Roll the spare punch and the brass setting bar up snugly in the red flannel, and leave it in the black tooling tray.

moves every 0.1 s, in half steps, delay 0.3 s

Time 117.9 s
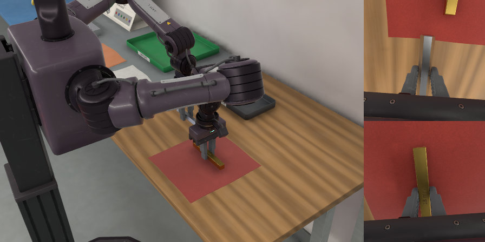C536 R510725508500600500416500446018e525617446 L494712548500600500416500445021e445609593

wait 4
L498498500
hold
hold
L496496500
hold
R498498500500498500514
R498498500500498500508
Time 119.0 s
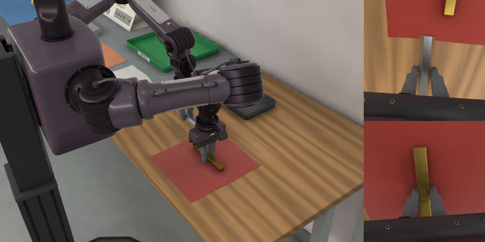C536 R510726508500600500416500446018e525618446 L494713548500600500416500445021e445609593

hold
hold
hold
hold
R503488490 L503498490
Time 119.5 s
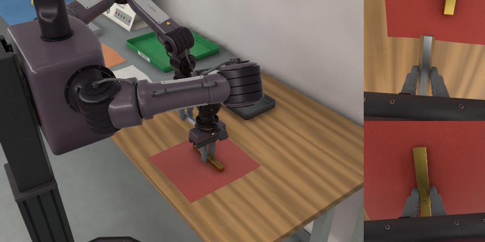C536 R510726508500600500417500445024e525618446 L494712548500600500416500445021e445609593

R513466477e499476474 L514498473
R528458456e497468450 L527500452
R544466431e494476426 L538504436
R564478422e491486418 L546506427
R580486431e490494432 L548508423
